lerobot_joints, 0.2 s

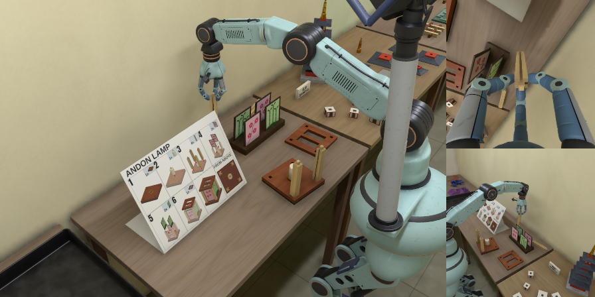R joints -7 51 44 0 78 8, 648 80 227, -3 1 -100, 100 -3 -3, 20, tips 0 -19 146, 18 11 147, -13 8 145. Torso joints 278. Base. Camera -303 1080 1104, 52 -57 -63, -75 -66 -2
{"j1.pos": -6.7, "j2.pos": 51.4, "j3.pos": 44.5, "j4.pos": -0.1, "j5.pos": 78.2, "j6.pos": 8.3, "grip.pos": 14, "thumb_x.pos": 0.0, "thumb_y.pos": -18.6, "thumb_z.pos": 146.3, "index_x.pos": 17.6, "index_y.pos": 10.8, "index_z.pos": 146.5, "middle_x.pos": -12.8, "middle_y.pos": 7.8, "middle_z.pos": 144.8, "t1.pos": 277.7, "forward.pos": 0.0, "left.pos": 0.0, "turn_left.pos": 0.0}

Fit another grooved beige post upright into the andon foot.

{"j1.pos": -7.9, "j2.pos": 49.6, "j3.pos": 46.7, "j4.pos": 0.1, "j5.pos": 77.6, "j6.pos": -7.4, "grip.pos": 3, "thumb_x.pos": 0.0, "thumb_y.pos": -12.7, "thumb_z.pos": 144.1, "index_x.pos": 12.7, "index_y.pos": 4.1, "index_z.pos": 143.8, "middle_x.pos": -11.8, "middle_y.pos": 7.4, "middle_z.pos": 144.4, "t1.pos": 277.8, "forward.pos": 0.1, "left.pos": 0.1, "turn_left.pos": 0.0}
